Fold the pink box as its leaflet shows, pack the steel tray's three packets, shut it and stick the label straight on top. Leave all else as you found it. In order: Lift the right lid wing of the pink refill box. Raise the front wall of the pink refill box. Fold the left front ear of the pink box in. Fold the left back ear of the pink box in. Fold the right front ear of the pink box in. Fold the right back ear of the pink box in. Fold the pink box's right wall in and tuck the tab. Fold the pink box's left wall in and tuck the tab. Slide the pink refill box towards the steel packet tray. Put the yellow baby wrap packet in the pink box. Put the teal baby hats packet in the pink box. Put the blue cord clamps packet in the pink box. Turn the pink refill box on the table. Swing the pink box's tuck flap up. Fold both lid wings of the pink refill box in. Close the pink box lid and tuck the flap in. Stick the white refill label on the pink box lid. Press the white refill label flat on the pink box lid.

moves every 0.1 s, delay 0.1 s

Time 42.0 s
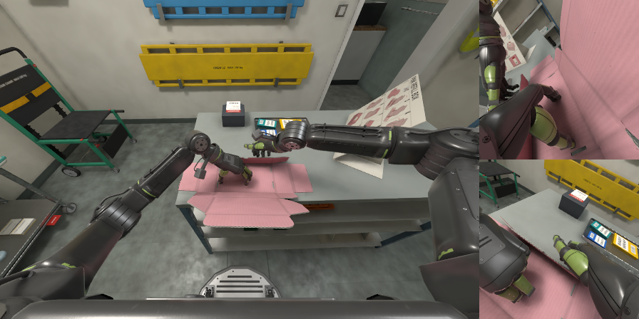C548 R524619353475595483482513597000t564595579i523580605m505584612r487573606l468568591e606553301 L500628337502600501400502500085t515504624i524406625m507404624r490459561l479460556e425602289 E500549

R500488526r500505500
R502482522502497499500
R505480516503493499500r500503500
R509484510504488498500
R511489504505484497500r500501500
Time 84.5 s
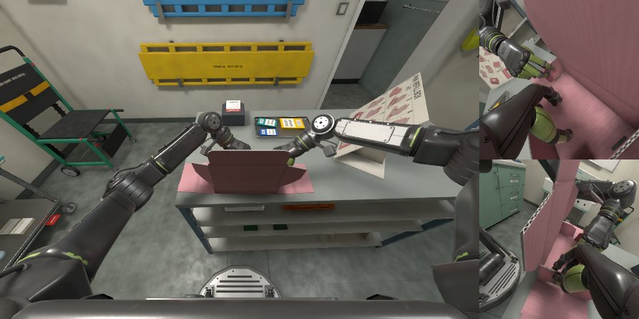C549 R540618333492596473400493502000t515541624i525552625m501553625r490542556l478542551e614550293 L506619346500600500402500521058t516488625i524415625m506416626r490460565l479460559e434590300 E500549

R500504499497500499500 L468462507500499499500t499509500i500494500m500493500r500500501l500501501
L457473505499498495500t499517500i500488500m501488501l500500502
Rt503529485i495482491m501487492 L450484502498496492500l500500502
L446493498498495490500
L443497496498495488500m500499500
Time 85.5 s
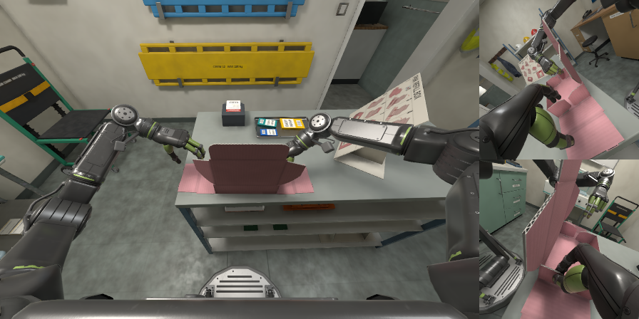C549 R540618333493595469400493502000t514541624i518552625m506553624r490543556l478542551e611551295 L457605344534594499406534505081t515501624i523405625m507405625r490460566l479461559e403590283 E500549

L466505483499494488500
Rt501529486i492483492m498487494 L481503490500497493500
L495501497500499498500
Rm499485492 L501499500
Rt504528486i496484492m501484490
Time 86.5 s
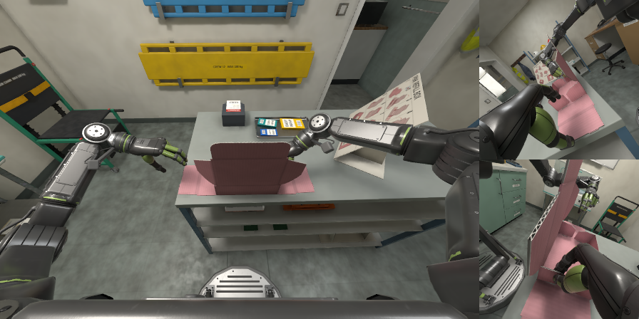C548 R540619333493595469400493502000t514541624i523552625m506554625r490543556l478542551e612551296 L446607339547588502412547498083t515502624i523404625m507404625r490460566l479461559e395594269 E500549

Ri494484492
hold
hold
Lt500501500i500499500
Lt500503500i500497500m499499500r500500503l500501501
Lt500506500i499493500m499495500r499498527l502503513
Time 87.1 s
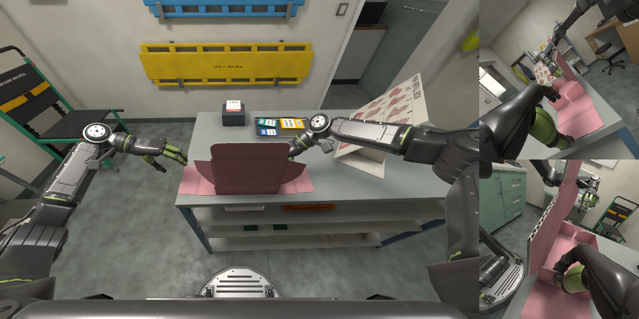C548 R540619333493595469400493502000t513541623i522552625m506554625r490543556l478542551e612551296 L446607339547588502412547498083t515502624i523404625m507404625r490460566l479461559e395594270 E500549

Lt500508499i498495500m498492500r496473551l499491538
Lt500507499i498494499m498492500r497445550l495458546
Lr498443527l491434526
Rt506528486 Lr501460504l492447504
Lm500499500r501481498l499475494
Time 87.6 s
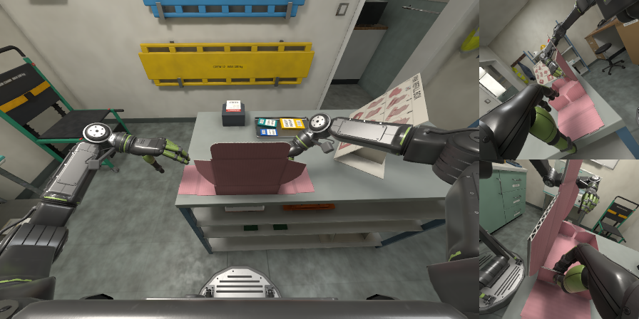C548 R540619333493595469400493502000t513541623i522552625m506554625r490543556l478542551e612551296 L446607339547588502412547498096t515512623i521395624m504395625r487412624l474423610e395594270 E500549

Ll501492496
R501499498 L500500496500500498500t500488501i500515501m500511500r500510499l502508504
R500494499 L498503492500499494500r500511500e496503490
R500487500 L495508488500498490500t500486501i500513500m500511500r500511499l500509504
R500481500 L493513484500498487500t500487500i500511500m500512500r500511500l500509503
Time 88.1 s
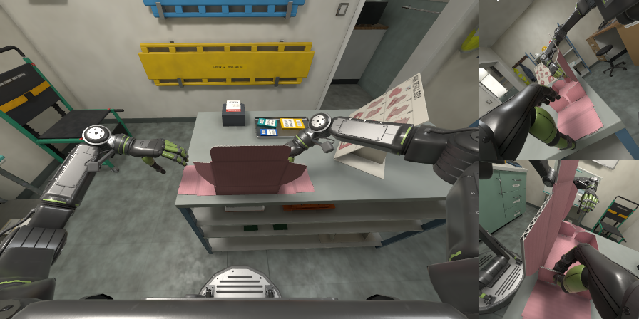C548 R540618333493595469400494502000t513541623i522552625m506554625r490543556l478542551e612551295 L446607338551586502414551497083t515503624i521407626m504403626r488403622l472404607e394594267 E500549

R500478501e500487499 L493520486501498488500t500487500i500512500m500512500r500512500l500512502
R501478503 L495525491501499492500t500488500i500512500m500512500r500512500l500514501
R501481503 L497522495t500489500i500512500m500512500r500512500l500511500
R501486502 L499512498t500490500i500505500m500512500r500512500l500509499
R500492501 L501505499t500492500i500505500m500506500r500505500l500504500
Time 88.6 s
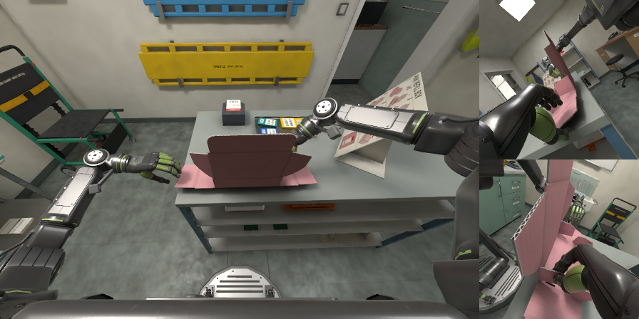C548 R540607335493595470400494503000t513541623i522552625m506554625r490543556l478542551e612545295 L443616333564576504424565496047t515484624i521425625m504421626r488421622l472422609e395600259 E500549

L501500499t500498500i500503500m500505500r500505500l500503500
L501499499500500500500i500501500m500501500l500501500
L500498499t501495499i500504499m500504499
Rt507529486i497484492 Lt500498500i500501500m500501500
Lt500494499i500504499m500502499
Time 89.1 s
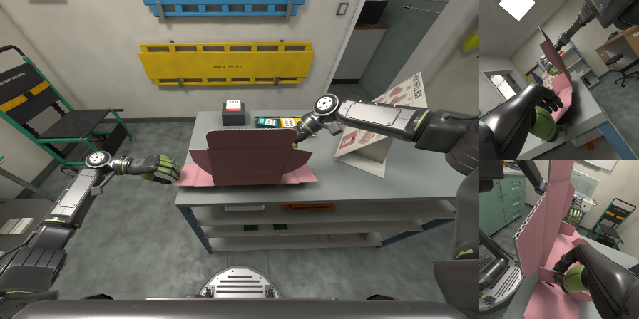C548 R540605335493595469400494503000t513541623i523552625m506554625r490543556l478542551e612544295 L443618333564576504424564495031t515476624i521431625m504430625r488430622l472428609e395601259 E500549

R501499499 Lt500501500i500499500m500499500
R502499499
Lm500499501
hold
hold
Rt507530485i492484492m499485492 L505502497500499500500
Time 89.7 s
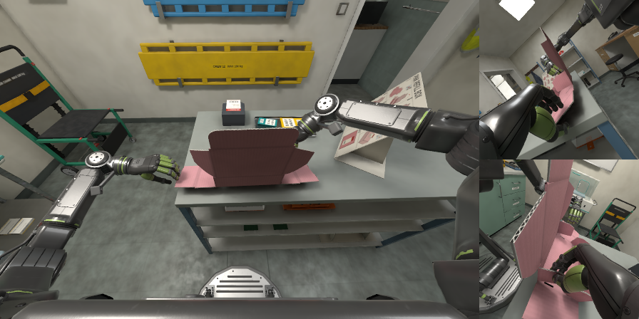C548 R540605335493595469400494503000t515541624i527550625m506554625r490543556l478542551e612544295 L443618333564576504424564495031t515476624i521431625m504429626r488430622l472428609e395601259 E500549

L511506494
R501500498 L519506494500499500500
L524505496500499500500
R501504495 L525503498500499500500e507504499
R501508492 L522502499
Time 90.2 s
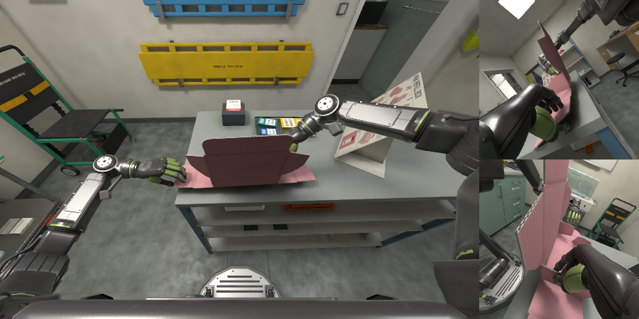C548 R540605335493595469400494502000t513540624i521553626m501551624r490543556l478542551e612544295 L450621331564577505424564494031t515476624i521431625m504429626r488430622l472428609e397604257 E500549

R501512489501500500500 L515500500
R501515488502500500500 L508498499
R501515489506500500500 L504491499
R500513491511500500500 L504484499t500499501
R500510494514501501500 L507476500
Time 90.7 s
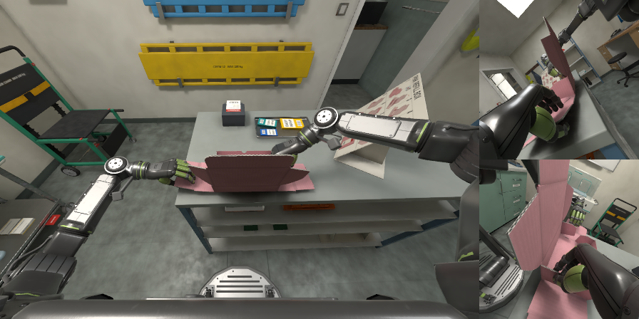C548 R540613330493596473400494502000t513540624i521553626m501551624r490543556l478542551e615547292 L457621331564577505424564493032t515477624i521430625m504429626r488430622l472428609e399605257 E500549

R501508496515501501500 L510472500
R501505498511500501500t507530485m503487492 L514471500
R500503498505500500500 L518472500
Ri498483491m501487492 L521475501t499498499
Rt505530485i498484492m497490495 L523477502
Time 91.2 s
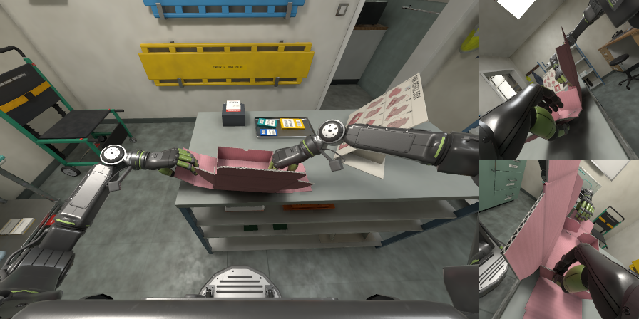C548 R540616330492599494400492501000t514540624i521552625m508552624r490543556l478542551e620548287 L463608332564577505423564494032t515477625i521430625m504429626r488430622l472428609e398603261 E500549

L526479501
L529482500e505498512
R501504498t507530485m498487493 L530485500t501497500
R501506499496499500500 L529488500
R500509502491499499500m498485492e489505512 L526492500501500499500
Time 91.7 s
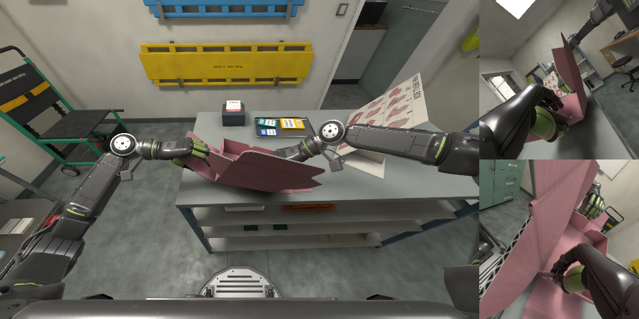C548 R540616330492599494400492501000t513540624i525549624m507554625r490543556l478542551e620548287 L477598332564577505423564493032t514477624i521430625m504429626r488430622l472428609e401602267 E500549

R499512505487500499500e484506516 L522497500501499498500t501496499i500502500m500503499r500502500l500502500
R500516506485500499500e481508519 L519501500500500496500t501489498r500505500l500506500
R500516505486500499500t509531485i495488494m496487493e481512517 L518504499500500494500t502484497i500504499m500503499l500505500
R500513501490499499500 L517507499501500493500t501488498i500501500m500501500
R500511499494500499500t506531484i496490495 L517509499501500492500
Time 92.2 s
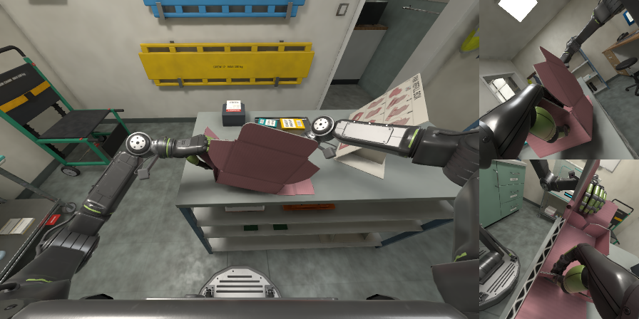C548 R541620333492596474400493503000t513539624i524548623m509553624r490543556l478542551e613551294 L488597333567574505426567494032t515480625i521433625m504432625r488434622l472432609e406605270 E500549

L514510499500500493500
L514510499500500494500
L512508500
hold
hold
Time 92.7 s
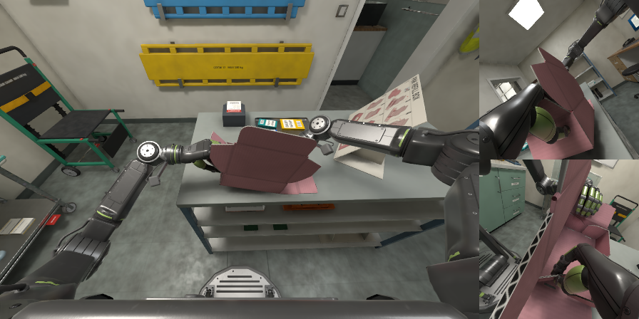C548 R541620334493595470400494503000t510538624i523545622m509553623r490543556l478542551e612552296 L492600334573568506432573494034t514482625i521433625m504433625r488435622l472433609e411609269 E500549

hold
L505503501500501500500
L502503503500502502500t501490499i500499500m500499500r500498500l500498500
L498502506500503504500t500493499i500498500m500498500r500496500l500495500
R499508498 L494502507500503505500t499495500i500497500r500495500
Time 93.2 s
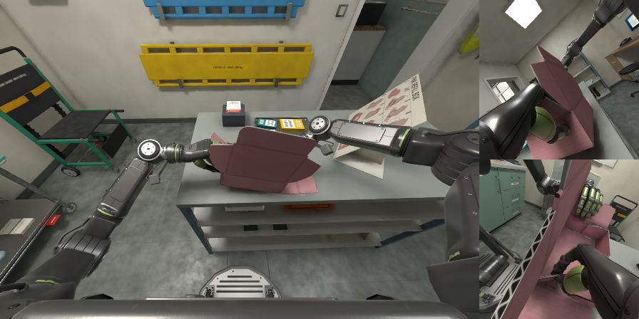C548 R541621334493595470400494503000t510539623i523545622m509553623r490543556l478542551e612552296 L491601335570571504429570496034t516481625i521432625m504432625r488433622l472431609e410608272 E500549

R499505498499499500500 L490501508500503505500m500498500
R499503498 L487501507500503505500t499494499
R500500497500500500500 L484502505500502504500t499494499
R500497496502500500500 L481503502500501503500t500494499
R500495494504500500500 L478505499
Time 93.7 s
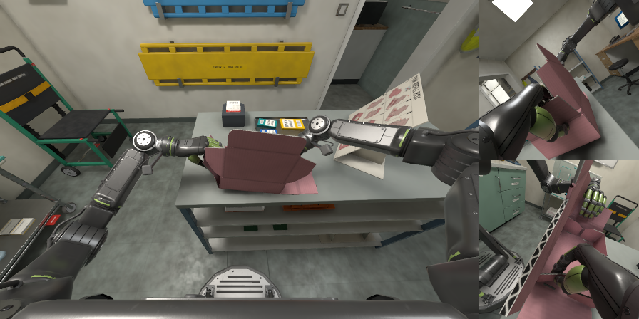C549 R540620333493595470400494503000t510540623i524547623m509553624r490543556l478542551e612552295 L485602337565576501424565498032t515476624i521430625m504430625r488429622l472428609e409604274 E500549

R500494493507500500500 L478505499
R500494493509500500500 L478507499
R500495493510500501500 L479508500t500499500
R500496494508500501500t508530486i496490495m496486493 L479509500t500501500
R501497496506500500500 L480509499t500502500
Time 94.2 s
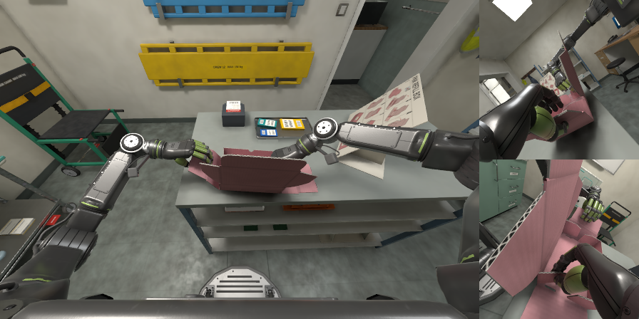C548 R540618331493599485400493502000t510540623i524548623m509554624r490543556l478542551e617550291 L473606338564577501423564498029t515474624i521430625m504430625r488429622l472428609e405603271 E500549

L483508499
R500499498i496488493 L487506500t500502500
L493503500
R500499499 L498500499
hold
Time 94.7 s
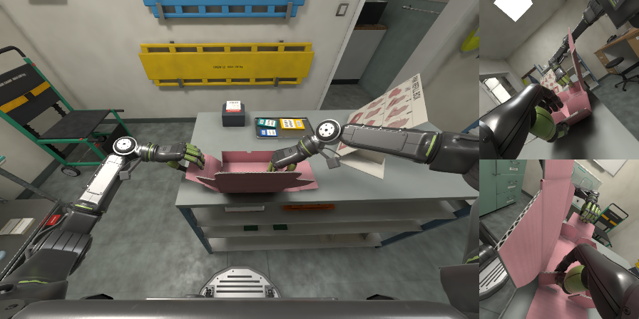C548 R540618330493599489400493501000t508540623i518549623m507553624r490543556l478542551e619549289 L466609338564576501424564499032t515476624i521430625m504430625r488429622l472428609e403603269 E500549

hold
hold
R500500500499500500500 L501498499
R500501501497500500500i501485493 L503495498
R500502501497500500500e495500505 L507490497500499500500e500501501
R500502500497500500500e496499504 L511486496500498500500e496499499
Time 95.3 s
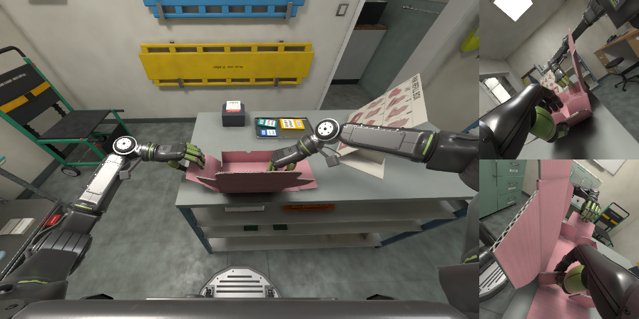C548 R540618331493599486400493502000t508540623i521549624m507553625r490543556l478542551e618549290 L467608337564577501423564498032t515477624i521430625m504430625r488429622l472428609e403603269 E500549

R501502500t509529487i497488494m497486492 L515483495500497500500
L519482496
R501501498499499500500i496490495 L521483498501499500500t500499500
L523485500
L523488500
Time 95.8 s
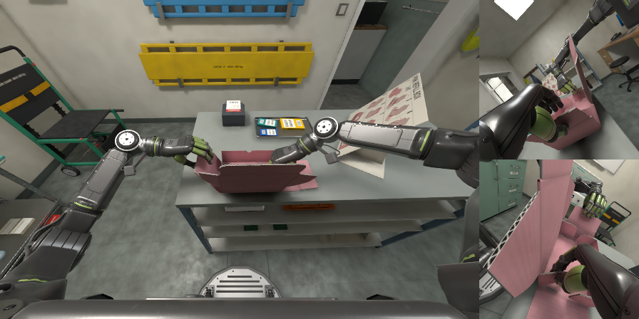C548 R540618331493598484400493501000t509541623i526547623m509554625r490543556l478542551e617548291 L476599336564577503423564496032t515477624i521430625m504430625r488429622l472428609e403602270 E500549

Rt509528487m495484491 L523490499t501498500
R500501498 L523492499500500499500t501498500
L519494499t501498501
L514495499
L507497499
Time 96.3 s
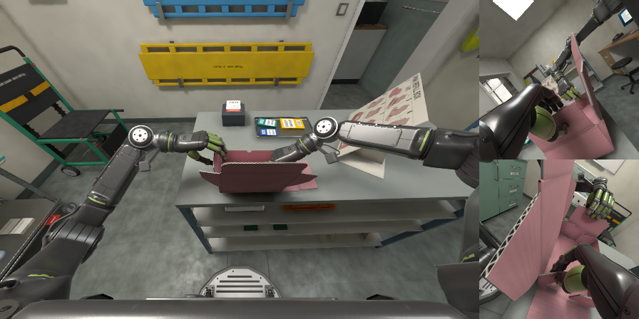C548 R540618331493598483400493501000t509541623i526546623m509554625r490543556l478542551e616548291 L487595336564577503423564496032t515477625i521430625m504430625r488429622l472428609e407602275 E500549

hold
Rt511528487i494490495
hold
L501499499t500499499
R501502499
R501503500498500500500
R500506501495500500500t511528487i494489494 L501500498
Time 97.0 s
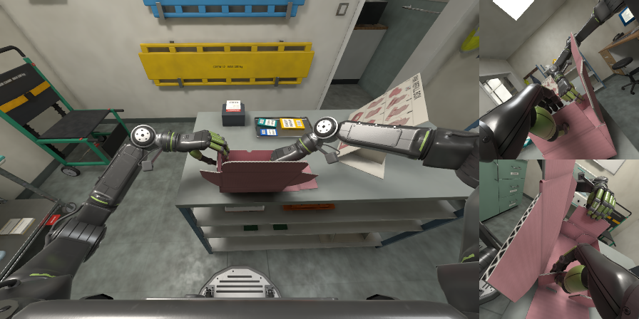C548 R540618331493598483400493501000t509541623i525546623m509554625r490543556l478542551e617548291 L489595336564577503424564496032t515477625i521430625m504430625r488429622l472428609e408602276 E500549

R500508502493500500500 L503501498500499499500i500503500m500503500r500503500l500502500
R501510503492500500500 L507502497500498497500t501492499i500502500m500502500r500505500l500504500
R501511502492500500500 L512504496501497495500
R501510500494500499500 L515507496501498494500t501491499i500501500m500501500r500503500l500503500
R501508498 L515509497501498493500t500493499i500502500r500502500l500503500
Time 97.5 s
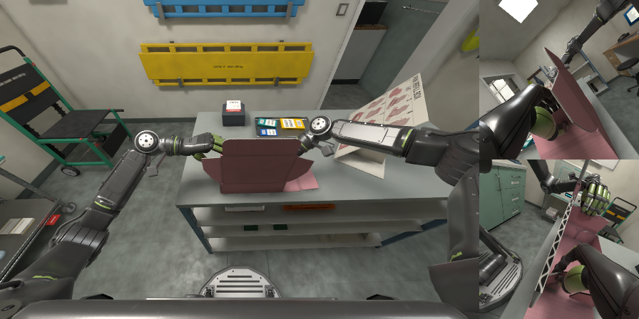C548 R540620333493596471400493502000t508541623i521547623m509554625r490543556l478542551e613552295 L492597336568573506427568494026t515473624i521432625m504432625r488434622l472432609e410605274 E500549

R502507498498500500500t513527487i498488493m495483490 L513509498500499494500t500493498i500503499m500502499r500501500l500501500
L511508499500500495500t501492498i500504499m500503499
L507505500500500497500t501493498i500504499
Lt501495499m500502500
L501500499t500495499i500503500m500502500
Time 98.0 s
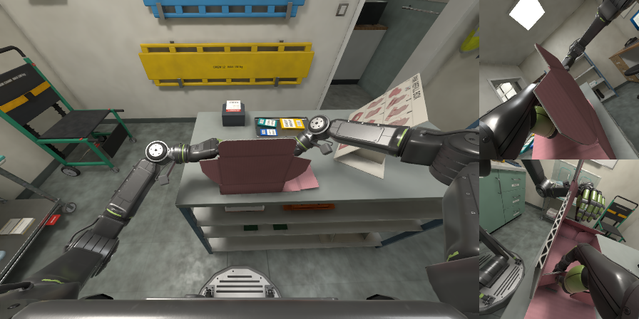C548 R540620334492595469400493503000t508541623i521547623m508555625r490543556l478542551e611552296 L497600336574567507433574494012t516463622i521437624m504435624r488435622l472433609e414610271 E500549

Lt500495499i500503500m500502500
Lm500502500
R502505497 L499502499500500504500t500501500i499500500m500501500r500499500
R502503497t514527488m496482489 L498506499500500508500t500509503i500496501m500498501l501499500
R502500497 L496509499499500513500t499515504i500494501m500497501r500498500
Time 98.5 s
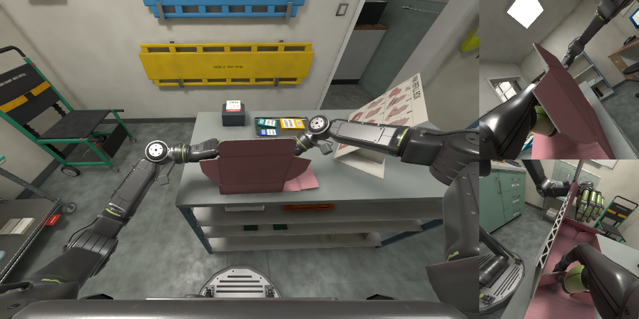C548 R540620334492595469400493503000t508541623i521548623m508555625r490543556l478542551e611552296 L497601335571570507431572493004t516457620i521439624m504437624r488435622l472433609e414610271 E500549

R501497497 L495510499499500516500t499520504i500491501m500493501r500495500l500495500
R501496497 L494507498499500516500t499532502i500482501m500486501r500483500l500483500
L495504498499500514500t499538500i500480501m500480500l500480500e490484511
R500498499 L495503499499500513500t500536498i500486500r500488500
L495504499499500513500t500529497r500493500
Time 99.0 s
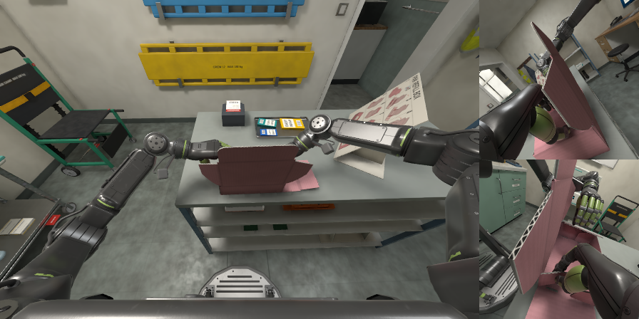C548 R540619333493595469400493503000t508541623i521548623m508554625r490543556l478542551e612552295 L493604335551586505414551492054t515486624i521417626m504419626r488419622l472414610e408603276 E500549

R499499500 L496506499498500513500t502521497
L497506498498500511500t502510498
L497501499499500509500t502501500
L496501498500500507500t502502500i500492500m500492500r500492500l500494498
L496504497501500499500t501500501
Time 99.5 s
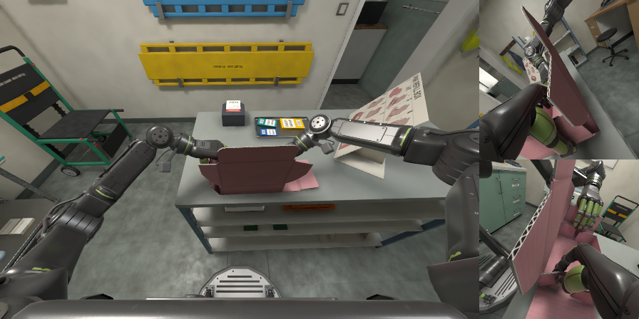C549 R540619333493595469400493503000t508541623i521548623m508554625r490543556l478542551e612552295 L491607334531595502405531491082t517510621i521414625m504414625r488413622l473411609e407596281 E500549

L496508498501500492500t498490502i500504500m500505500r500504500l500505500
L497511499501500489500t497490503i500511500r500511500l500510502
L499510499501500489500t498489503i501500500m500499500r500504500l500502501
L503507499501500493500t500488502i500497500m500495500
Rt514527488m496482489 L506504499t500486501i500501500m500500499r500498500l500498500
